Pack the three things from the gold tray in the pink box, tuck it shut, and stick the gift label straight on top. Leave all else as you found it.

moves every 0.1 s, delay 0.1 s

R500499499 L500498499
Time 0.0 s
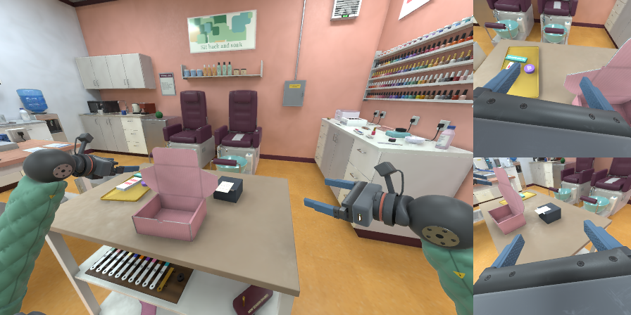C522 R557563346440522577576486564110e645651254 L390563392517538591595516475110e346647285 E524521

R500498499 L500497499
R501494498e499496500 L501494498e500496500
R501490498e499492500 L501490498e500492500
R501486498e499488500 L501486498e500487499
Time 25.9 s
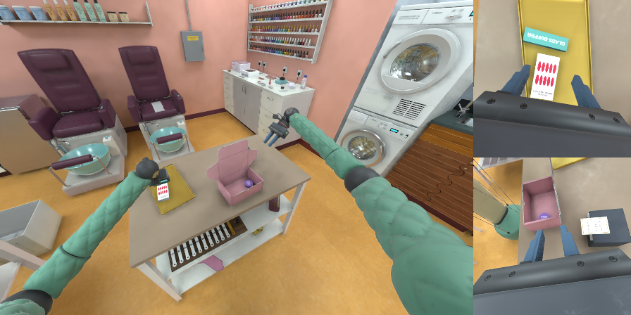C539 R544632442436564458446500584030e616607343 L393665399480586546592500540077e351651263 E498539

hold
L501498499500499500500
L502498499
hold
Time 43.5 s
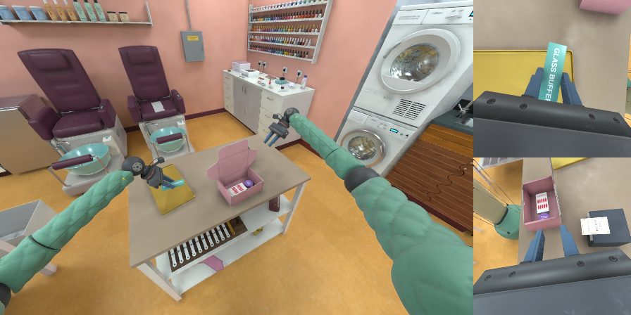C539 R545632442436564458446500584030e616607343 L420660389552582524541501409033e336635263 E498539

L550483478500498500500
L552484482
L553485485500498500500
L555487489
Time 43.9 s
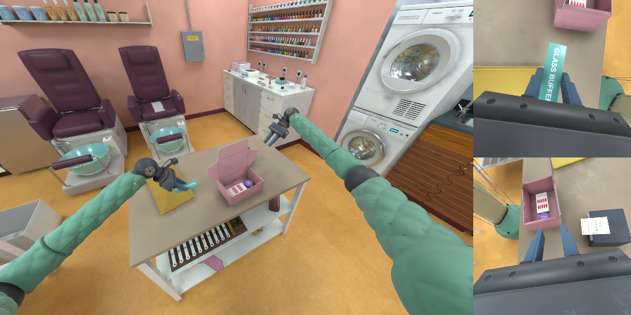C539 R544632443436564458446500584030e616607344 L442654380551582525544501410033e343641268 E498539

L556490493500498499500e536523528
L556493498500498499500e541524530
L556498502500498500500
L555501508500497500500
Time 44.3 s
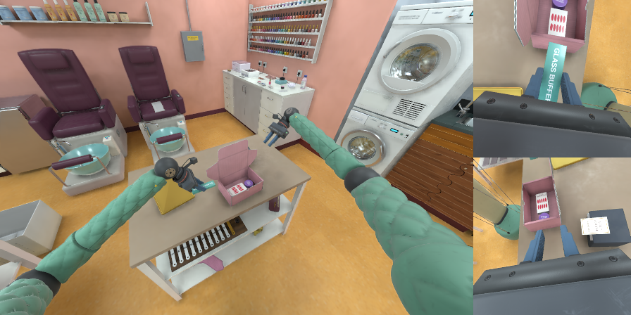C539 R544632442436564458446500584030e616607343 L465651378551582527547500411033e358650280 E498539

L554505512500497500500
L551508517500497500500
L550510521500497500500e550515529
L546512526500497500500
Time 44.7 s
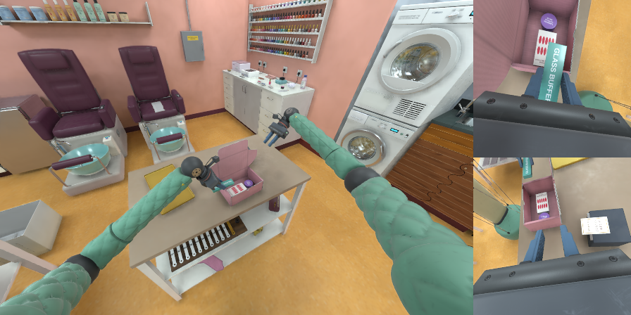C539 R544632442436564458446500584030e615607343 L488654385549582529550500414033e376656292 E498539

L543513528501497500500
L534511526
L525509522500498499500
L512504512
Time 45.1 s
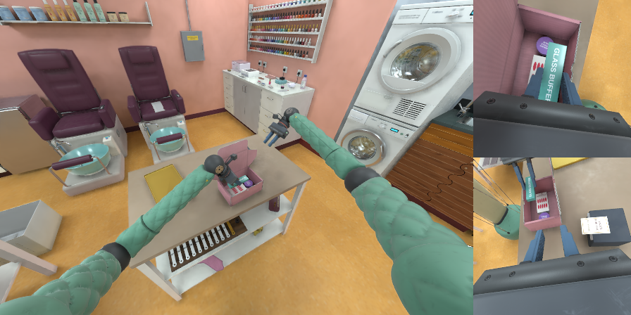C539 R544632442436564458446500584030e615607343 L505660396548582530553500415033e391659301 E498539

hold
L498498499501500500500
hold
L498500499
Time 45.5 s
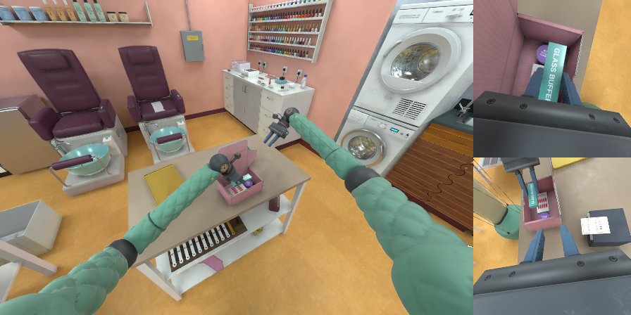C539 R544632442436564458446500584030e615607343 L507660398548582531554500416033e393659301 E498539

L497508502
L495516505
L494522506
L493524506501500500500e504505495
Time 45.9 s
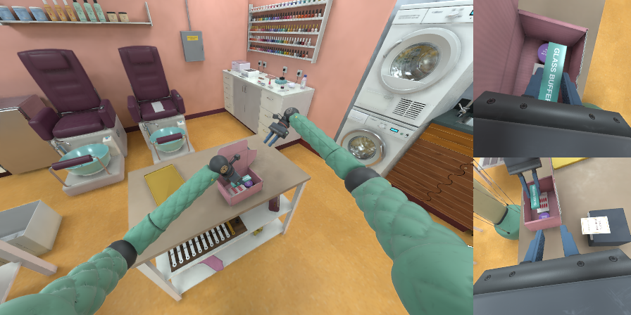C539 R544632442436564458446500584030e615607343 L506666400548582531554500416033e392660300 E498539

L495522504
L497519501
L499515500
L499513499500500500516
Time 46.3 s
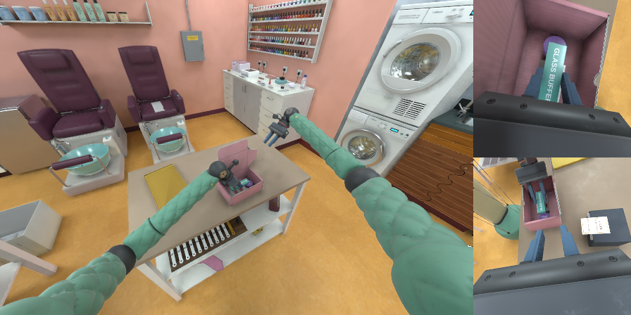C539 R544632442436564458446500584030e615607343 L504675402548582531554500416033e392662296 E498539

L500507499
hold
hold
hold
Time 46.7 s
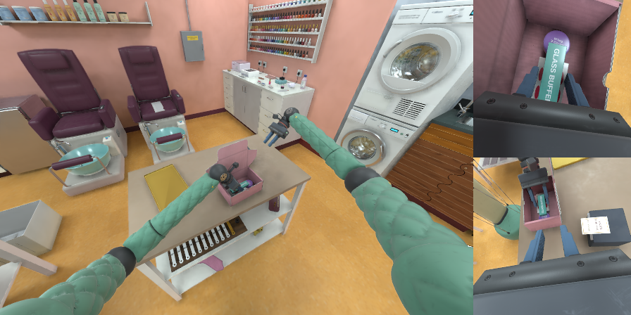C539 R544632442436564458446500584030e615607343 L505679402548582531554500416049e392662296 E498539

hold
L499499499
hold
L498499499
L497499499
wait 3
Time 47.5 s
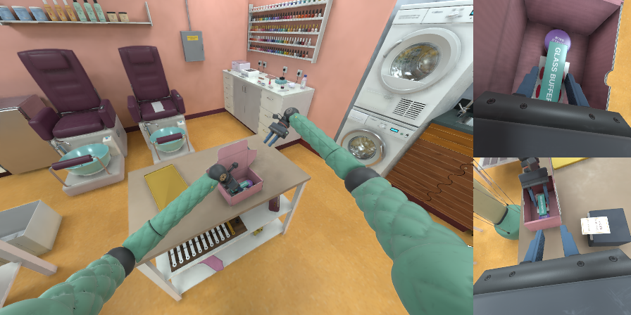C539 R544632442436564458446500584030e615607343 L504679402548582531554500416049e392662296 E498539

R497500499 L500486498
R495502499 L499473496
R494502498501500499500 L494464491500500501500
R494502498 L486461485498500503500e492491509
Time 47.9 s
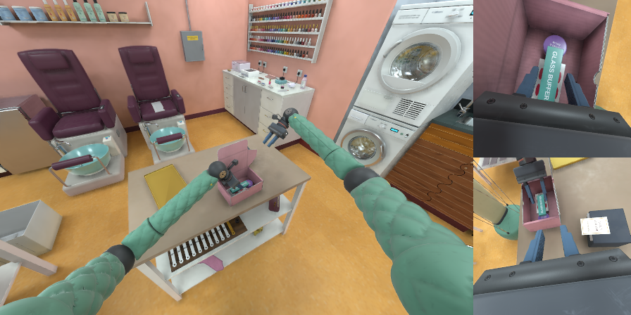C539 R543633442436565459446500584030e615608343 L503670400548582531554501416049e390660298 E498539

R494501498 L479458480498500503500
R494502499 L475460478498500503500
R494502499501500499500 L472460479497500504500
R495502499 L470460482497500504497
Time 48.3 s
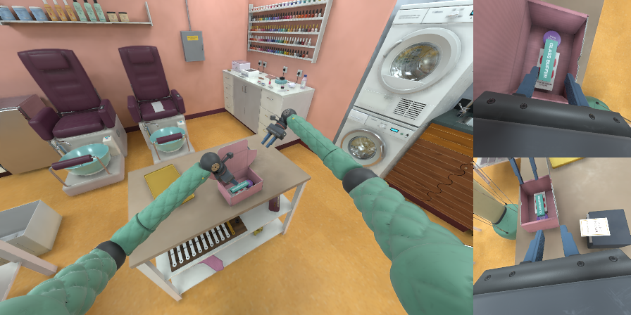C539 R540635442437566459446500584030e614608343 L493652392543585529554501416049e382654300 E498539

R495502499 L469460488497500503500e483483509
R495503499500501499500 L469460494498500503500e486482511
R495503499 L468458498497500504500e487478516
R495502499501500499500 L468459501496500506497e488474520
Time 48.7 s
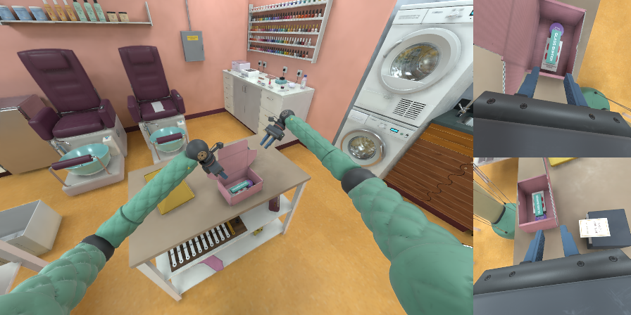C539 R539636442437566460446500584030e613609344 L480635389539589526554501416046e374646303 E498539

R494502499 L463472505495500507500e486475516
R494502498501500499500 L459485509495500508497e476468513
R495502498 L464499511496500507500e473468508
R495501499 L473506512497500504497e482479504
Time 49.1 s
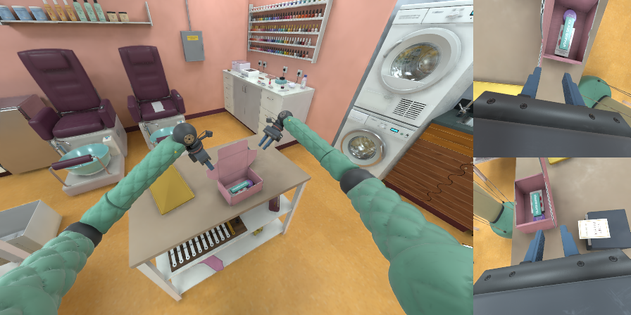C539 R537638442438568460446500584030e612609343 L464628392529594520554501416040e363633308 E498539

L486506507498500502500
L495502502500500501497
hold
L501498499500500500497
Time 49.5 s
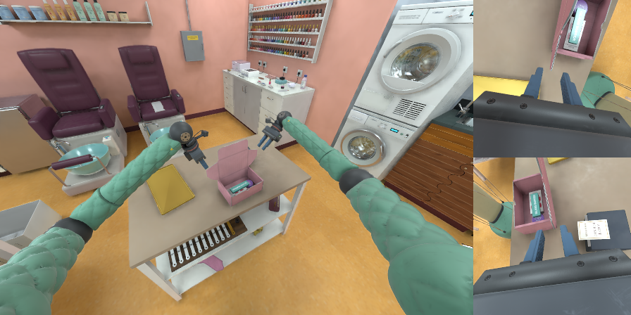C539 R536639442438568460446500584030e612609344 L461630395527594518554501416034e361631307 E498539

hold
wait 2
L501499499
R499498498
hold
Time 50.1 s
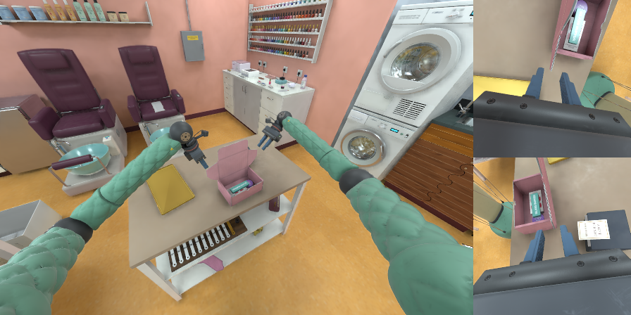C539 R536639442438568460446500584030e612609344 L461630395527595518554500416031e361631308 E498539

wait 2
R500498499 L500498499
R500497499e489500507 Le504503505
Re490502507 Le505506506
Re491505507 L501498498e505508508
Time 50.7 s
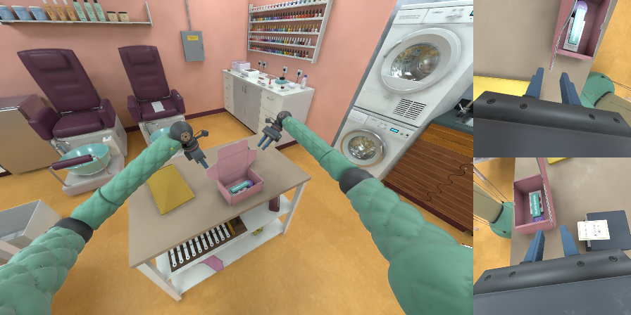C539 R536637442438568460446500584030e612609344 L461629395527595518554501416031e361631309 E498539

Re491506507 L501497499e505509509
R500498498500500499500e492509508 Le505511510
Re492510508 L500497499e505512511
Re492510508 Le505513511
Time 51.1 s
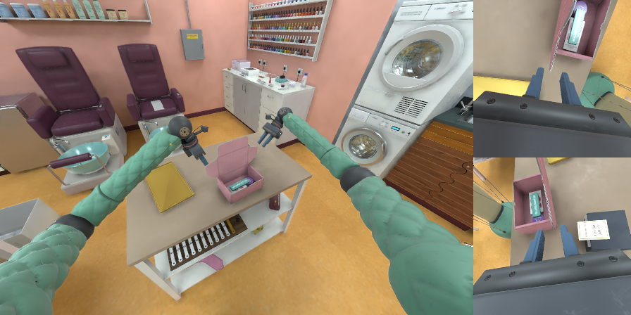C539 R536631442439568460446500584030e613607345 L461623395527595518554501416031e362629312 E498539

Re492510508 Le505512511
Re492510508 L500498499e505512511
Re491510507 Le505512510
R501499499e491509507 Le505511509
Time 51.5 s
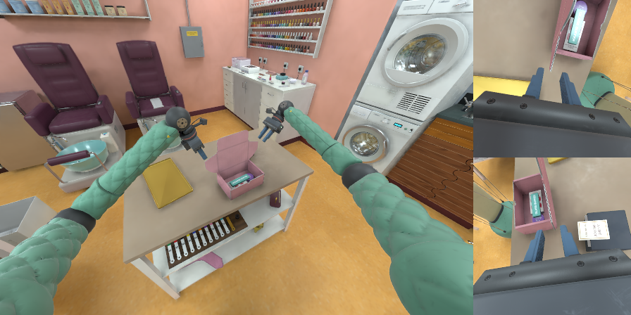C539 R536622442439568461446500584030e613604346 L461614395527595518554500416031e363625315 E498539

Re491507507 Le505509508
Re491505507 L500500498e504508506
Le504506505
L500499499
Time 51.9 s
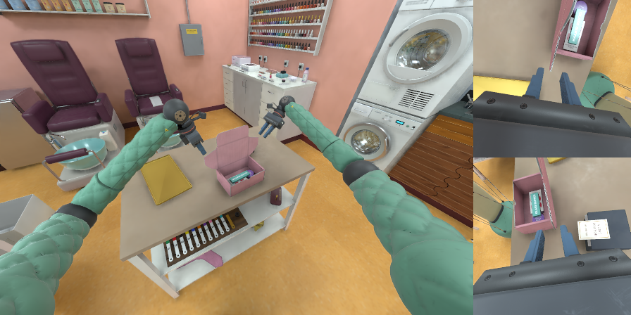C539 R536616442439568460446500584030e614601347 L461608395527595518554501416031e363623317 E498539

hold
hold
hold
R493507496 L504508501e498496501
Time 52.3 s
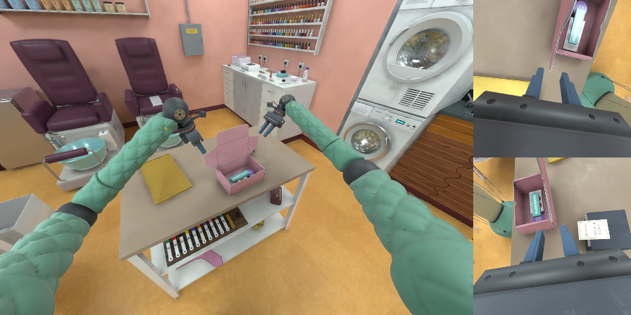C539 R536616442439568460446500584030e614601347 L461608395527595518554501416031e363622318 E498539

R487514492 L507517504e494492501
R484518490 L507522505e497498500
R485516490 L506522504
R484515489 L507521503
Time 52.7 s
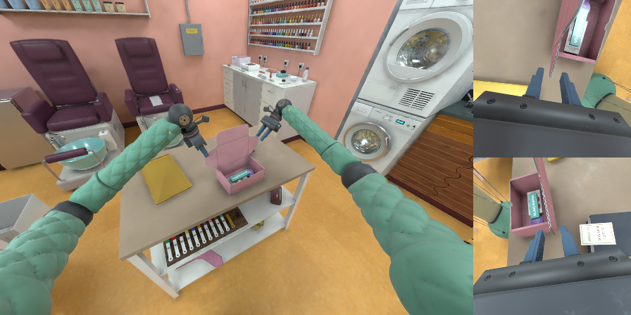C539 R530623439439568460446500584030e613606345 L464616397527595518554500416031e361621317 E498539

R487513490 L506518502
R492507493 L504510501
L501502499
hold
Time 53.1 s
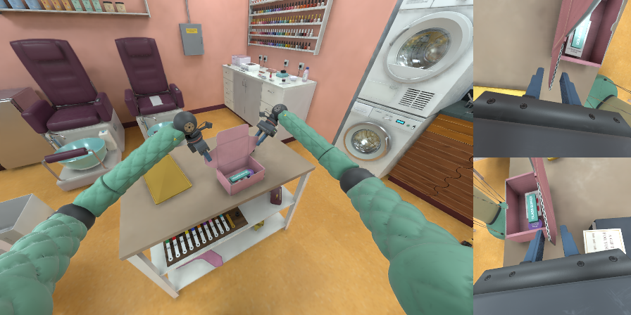C539 R526627437439568460446500584030e612609344 L466622398527595518554500416031e362623316 E498539

R501499499500500501497 L500498499500500500497
hold
R500499499500500500500 L500499499
R500498499500500500497 L500499499500500500497
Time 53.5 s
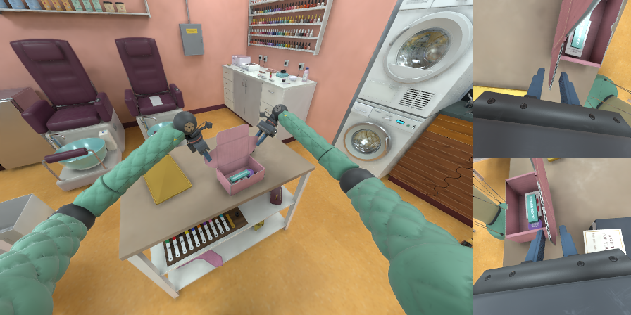C539 R526627437438568460446500584027e612609344 L466622398527595518554500416028e362623316 E498539

hold
R500498499500500500497 L500498499500500500497
hold
R500498499500500500497 L500499499500500500497
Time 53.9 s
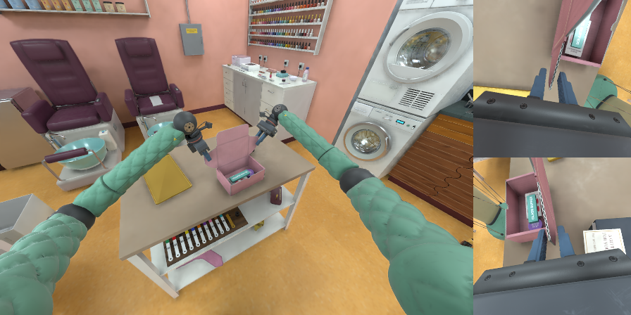C539 R526627437438568460446500584021e612609344 L466622398527595518554500416022e362623316 E498539

hold
R500499499500500500497 L500498499500500500497
L500498499
R500498498501500500497 L500498499500500500497
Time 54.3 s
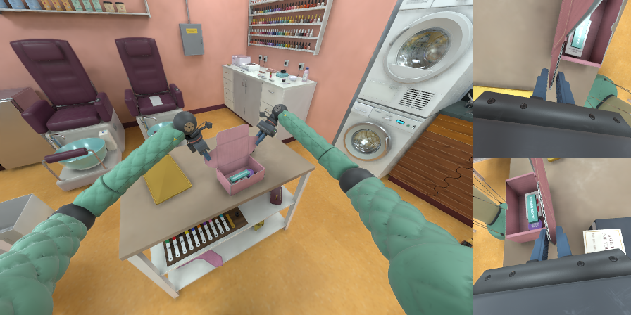C539 R526627437438568460446500584015e612609344 L466622398527595518554500416016e362623316 E498539

hold
R500498499500500500497 L501499498500500500497
hold
R500499499500500500497 L500499499500500500497
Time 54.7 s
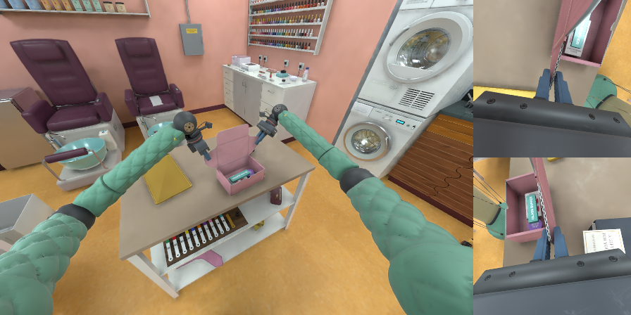C539 R526627437438568460446500584008e612609344 L466622398527595517554500416010e362623316 E498539

hold
R500499499500500500497 L500498499500500500497
hold
hold
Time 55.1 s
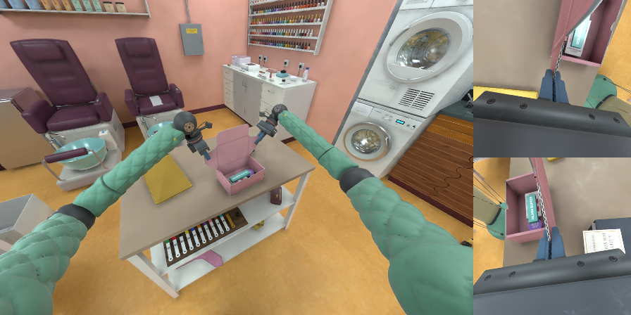C539 R526627437438568460446500584002e612609344 L466622398527595517554500416002e362623316 E498539

R500499498500500500507
hold
L500498499500500500507
hold
hold
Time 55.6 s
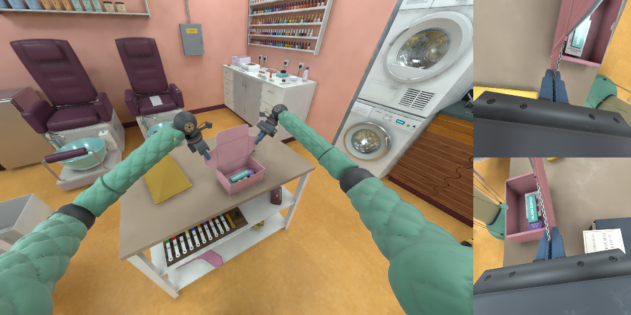C539 R526627437438568460446500584002e612609344 L466622398527595517554500416002e362623316 E498539

hold
hold
R500499499
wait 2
R501499498500503500500 L501499498500497500500
R502499496500507500500 L502498497500494500500
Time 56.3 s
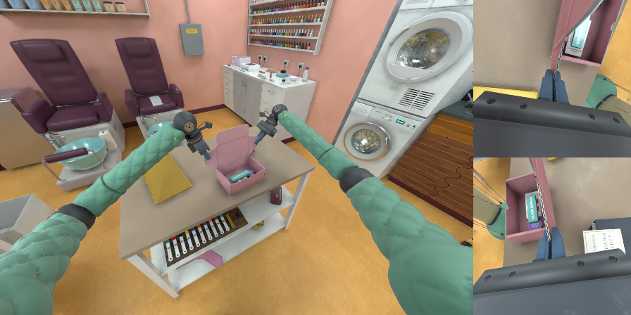C539 R526627437438568461447500585002e613609344 L466622398527595518556500417002e363623316 E498539

R503499494500512500500 L504498495500488500500
R503499492500516500500 L505499493500483500500
R503499491500519500500 L506499493501481500500
R503499491500519499500 L506499494500481499500
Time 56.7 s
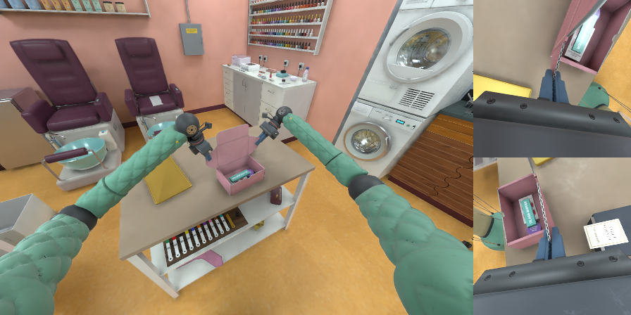C539 R527627434430568476468500595002e622614336 L467622396522595524572501431002e364625316 E498539

R503499491500519499500 L507499495500480499500e505497506
R501499491500520499500 L507499495500480500500e503493508
R500499491500520500500 L507498495500481500500e505493509
R500499490500519500500 L508498495500481500500e502486512
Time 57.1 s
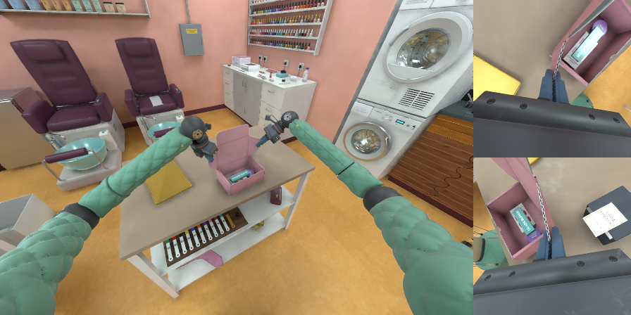C539 R528627431426568498497500600002e632618327 L470622394514595529589500455003e365623318 E498539

R499499490500518499500 L507498497500481500500e498477515
R498499491500519499500 L507499497500480500500e501481514
R497499491500519499500 L507499498500480499500e504481515
R497499490500519499500 L508498498500481500500e503476517
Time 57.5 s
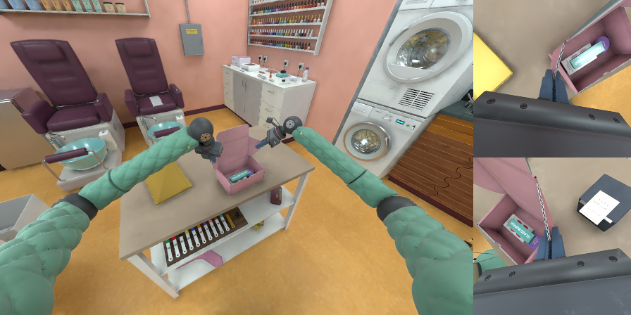C539 R527627428429568519526500597002e640620319 L473622393505594532599500483003e364614324 E498539

R497499491499518499500 L507498499500482500500e503472518
R496499491499519499500 L508498499500481500500e504469519
R495499491500519499500 L508499500500480500500e505469519
R495499491500519500500 L508498500500481500500e507469519
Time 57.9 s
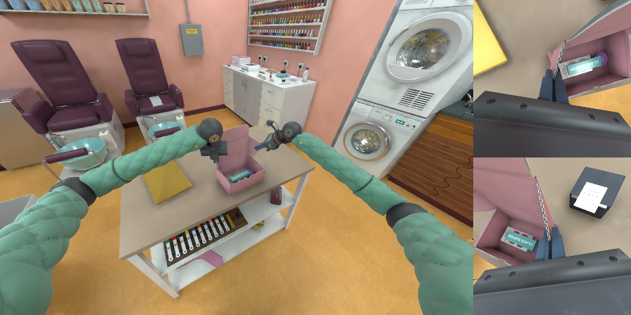C539 R526627425437568539553500585002e644622314 L477622393496595532599500512003e365602332 E498539

R494499492499518500500 L507498501500481500500e509469519
R493499492499518500500 L507498501500481500500e511468519
R493499492500518500500 L507499501501481500500e512468518
R494500492501517501500 L507499501503483501500e512467517
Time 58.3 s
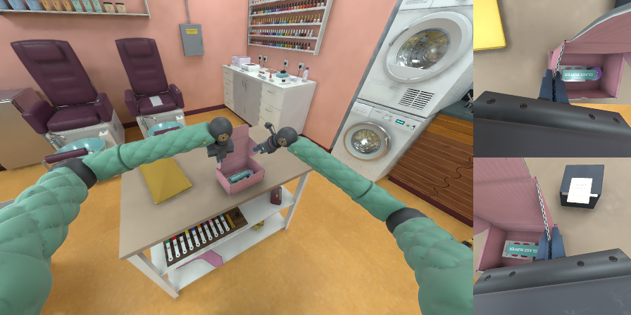C539 R524627422450567555574500567002e642626312 L480622394487594530592500540003e369588339 E498539

R495501491504516503500 L508500499505484502500e514471516
R497503491506513505500 L508502496508487504500e516475515
R499505490509508507500 L509504492511492506500e516476514
R502506490511504508500 L508505491513496507500e516475513
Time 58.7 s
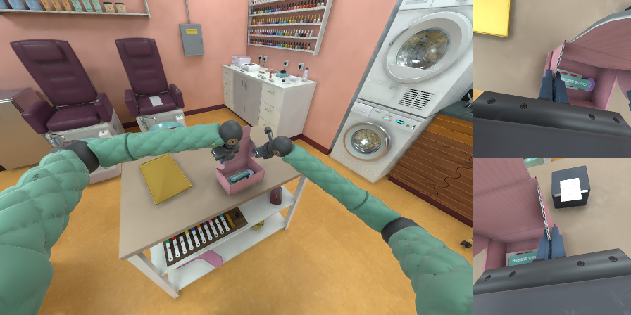C539 R523628419458557570586501551002e640635305 L483624393475590537582500557003e374575345 E498539

R503508490512502508500 L508507490514498508500e520474514
R504508491513501508500 L506508491514500509500e522474514
R503510492513500508500e496527467 L505509491514501509500e524476514
R502510493513499508500e488533465 L505509491513501509500e527476514
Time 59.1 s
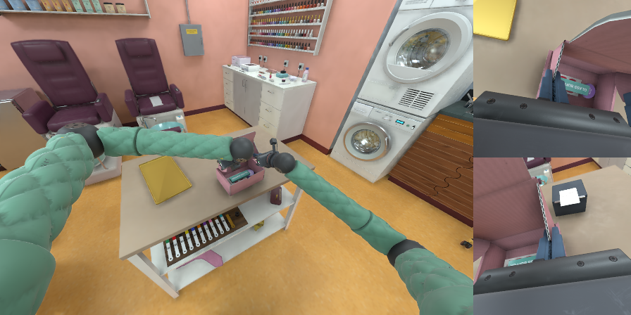C539 R525632416453536581587502550002e640646291 L486628389464576554581498558003e382563351 E498539

R502510493512499508500e480537463 L504509492513501509500e530476514
R502510494512499507500e476536465 L504509493512501508500e531477513
R502508494510498505500e479528471 L502508494510502507500e531476511
R502507495508498503500e483520479 L501506495508502507500e528477509
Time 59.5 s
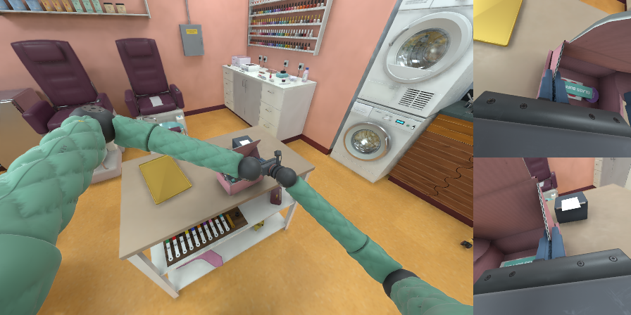C539 R526636415449515584586503552002e631662274 L487632387456561566582498557003e395552357 E498539

R501505497506499502500e488512487 L500504496505502505500e523482507
R500504498503499501500e492507494 L500502498504501504500e517487505
R500501498501499500500e497502500 L500500499
R499500498e500499503
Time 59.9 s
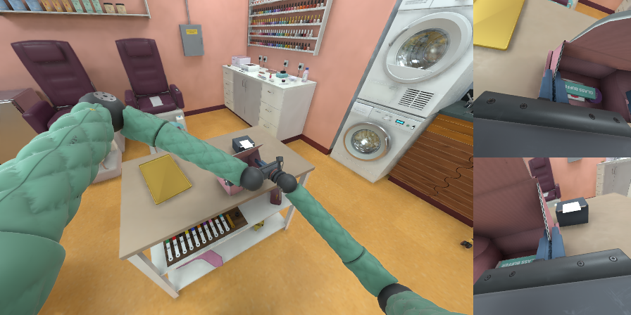C539 R527638414447508584585502553002e627666269 L488634386454554570583499556003e402546359 E498539

Re502497505
hold
L499499499500500500516
hold
hold
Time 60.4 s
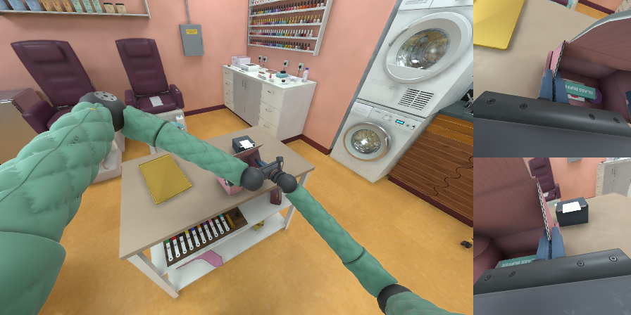C539 R526638414447508584585501553002e627666269 L488634386454555570583499556017e402546359 E498539

hold
L501497497e504497501
L506491489e516480503
L512484481500501500500e522474503
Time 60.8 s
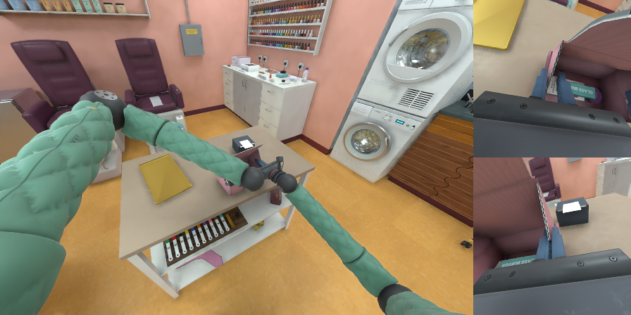C539 R527638414447508584585501553002e628666269 L489633384454555570583499556019e405543359 E498539

L518477481499506501500e517477501
L519476485498510501500e507482499
L519473491497514500500e499477497
L517475496496517501500e494476495
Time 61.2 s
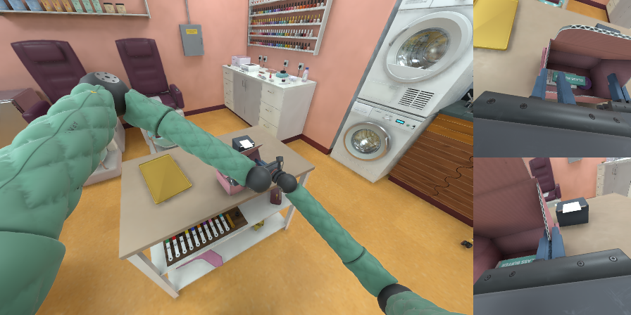C539 R526638414447508584585501553002e627666269 L497623378464556574590501544019e409532359 E498539

L517475498496518501500e492476493
L517475498496518501500e490477492
L517472498496519501500e487474490
L515471499497519500512e483476489
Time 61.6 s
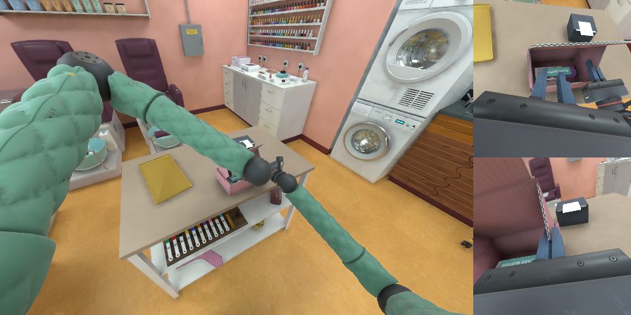C539 R526637414447508584585501553002e627666269 L505612378483560578598505517019e405520355 E498539

L514470501497519500500e478479488
L511470506496519501526e475481486
L508474514496518501500e472485485
L507479520496518500510e472490486
